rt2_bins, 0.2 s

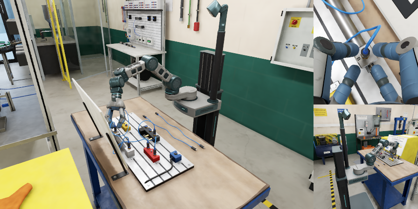R 763 214 94, 31 54 -78, 38 -82 -42, 35, tips 0 -28 157, 28 0 157, 0 26 157, -26 0 156. Base. Camera 1053 1200 706, -45 -78 -43, -87 50 -1

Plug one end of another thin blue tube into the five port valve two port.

0 120 114 148 115 121 127 192 128 127 128 128 128 128 128 129 128 127 128 128 128 128 128
